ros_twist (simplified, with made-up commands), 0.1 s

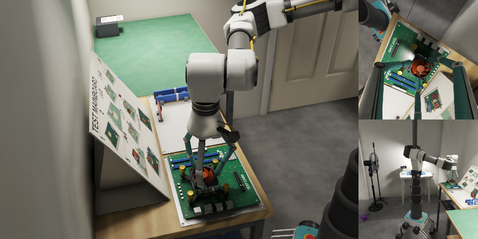R 403 235 61, 0 0 -100, 83 56 0, 54, tips 0 -25 198, 33 17 199, -34 17 199. Camera 211 796 681, 33 -73 -60, -92 -38 -6

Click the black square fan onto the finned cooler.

twist: {linear: {x: -0.002, y: -0.002, z: -0.023}, angular: {x: 0.00, y: 0.00, z: 0.00}}
gripper: {position: 0.047}
thumb: {thumb_x: 0.000, thumb_y: 0.025, thumb_z: -0.020}
index: {index_x: -0.029, index_y: -0.021, index_z: -0.037}
middle: {middle_x: 0.032, middle_y: -0.022, middle_z: -0.036}
